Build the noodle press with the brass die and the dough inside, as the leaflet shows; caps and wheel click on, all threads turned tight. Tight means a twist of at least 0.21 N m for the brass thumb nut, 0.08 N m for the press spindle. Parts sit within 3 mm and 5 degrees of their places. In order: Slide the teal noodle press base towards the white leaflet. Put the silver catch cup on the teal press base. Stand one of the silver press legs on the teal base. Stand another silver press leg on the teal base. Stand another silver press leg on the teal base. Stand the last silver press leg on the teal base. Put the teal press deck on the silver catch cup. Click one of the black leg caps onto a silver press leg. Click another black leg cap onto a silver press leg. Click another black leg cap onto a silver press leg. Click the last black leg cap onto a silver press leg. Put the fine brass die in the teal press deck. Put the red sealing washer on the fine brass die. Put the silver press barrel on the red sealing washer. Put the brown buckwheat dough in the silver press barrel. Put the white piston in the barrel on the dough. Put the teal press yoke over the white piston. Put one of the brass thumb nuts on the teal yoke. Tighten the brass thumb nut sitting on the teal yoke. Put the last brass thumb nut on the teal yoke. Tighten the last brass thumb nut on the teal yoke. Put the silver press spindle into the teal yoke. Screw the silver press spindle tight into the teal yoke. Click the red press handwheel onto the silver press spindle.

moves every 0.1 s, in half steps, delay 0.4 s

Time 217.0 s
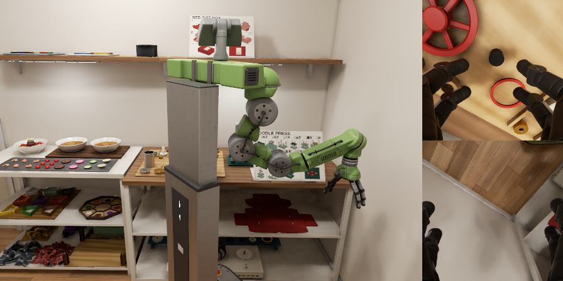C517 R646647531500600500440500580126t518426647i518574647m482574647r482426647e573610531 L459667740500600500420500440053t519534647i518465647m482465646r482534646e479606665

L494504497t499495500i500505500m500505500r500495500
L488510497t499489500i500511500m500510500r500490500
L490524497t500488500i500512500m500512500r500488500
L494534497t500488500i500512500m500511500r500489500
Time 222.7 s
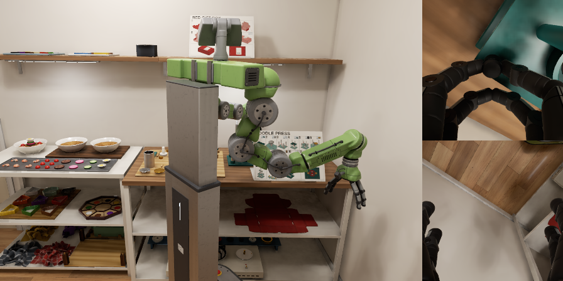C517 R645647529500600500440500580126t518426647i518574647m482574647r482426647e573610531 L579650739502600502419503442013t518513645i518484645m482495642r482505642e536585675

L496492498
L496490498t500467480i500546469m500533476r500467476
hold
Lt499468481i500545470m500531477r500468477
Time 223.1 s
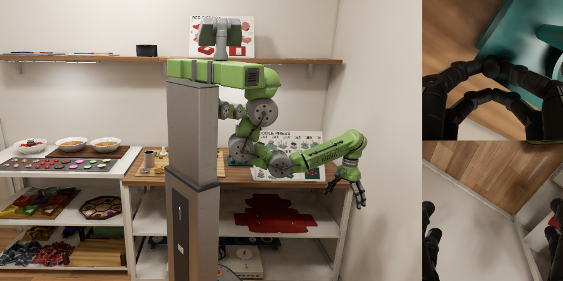C517 R646647530500600500440500580126t518426647i518574647m482574647r482426647e573610531 L579650739502600500419502442013t518513645i518484645m482495642r482505642e536586675

hold
Lt500476487i500536480m500524484r500476484
L498498498t500491497i500513496m500509496r500491496
L498500496t501500500i500500501m500500501r500500501
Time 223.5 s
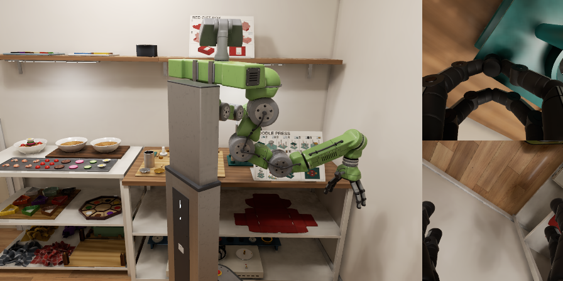C517 R646647531500600500440500580126t518426647i518574647m482574647r482426647e573610531 L579650739501600500418501442013t519513645i518484646m482495642r482505642e536587674

L496502496t500501500i500499500m500499500r500501500
L496498498t500501499i500499499m500499499r500501499
L496476498t500502499i500499499m500499499r500501499
L496452500t500506500i500495500m500493501r500507501
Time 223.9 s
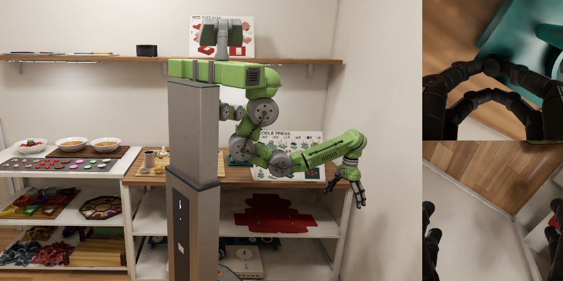C517 R646647530500600500440500580126t518426647i518574647m482574647r482426647e573609531 L579649739501600501419501442015t518515646i518483647m482494643r482506643e536587674

L486442501t500514501i500489500m500483503r500517503
L470444503t500517501i500484500m500477503r500523503
L447450507t500519501i500482500m500475503r500526503
L427456509t500518500i500482500m500476502r500524502
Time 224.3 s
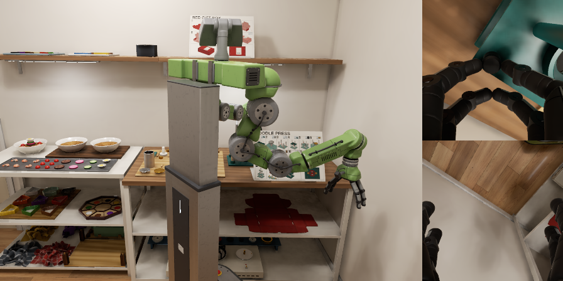C517 R646647530500600500440500580126t518426647i518574647m482574647r482426647e573610531 L579646739501600501419501442020t519517645i518481646m482492642r482508643e536587674

L407472507498498502500t500518500i500481500m500478501r500523501
L395486504t500513500m500483500r500517500
L388496497498498502500
L387498489500496500500
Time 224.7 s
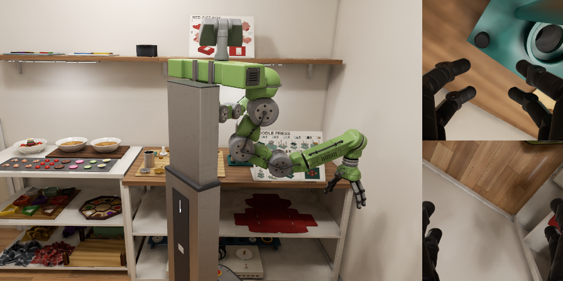C517 R646647530500600500440500580126t518426647i518574647m482574647r482426647e573610531 L569634741501600501419501442061t519539647i518462647m482465647r482535647e530586674

L387498481
L388500473498496502500
L391508469498496502500
L393520465498494502500
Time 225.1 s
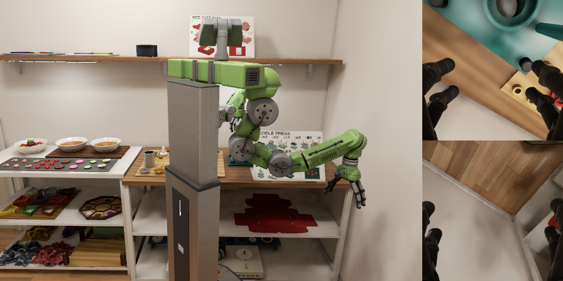C517 R646647530500600500440500580126t518426647i518574647m482574647r482426647e573610531 L547632741501600501420501440087t519552647i518449647m482449647r482551647e518591671

L395526459498494502500
L398528456498494502500
L400530454498494502500
L400530450500494502500
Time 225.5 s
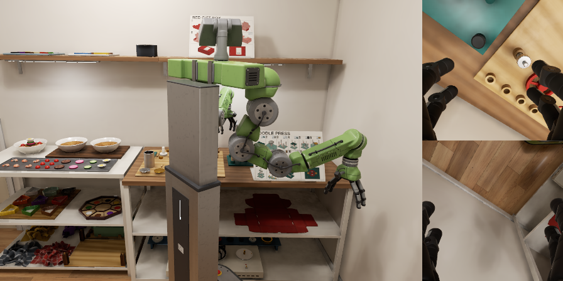C517 R646647530500600500440500580126t518426647i518574647m482574647r482426647e573610531 L525634735501600501422502438088t519552647i518448647m482448647r482552647e506596664

L401530446500494502500
L403530444498492502500
L405530442498492502500
L407530441498492502500
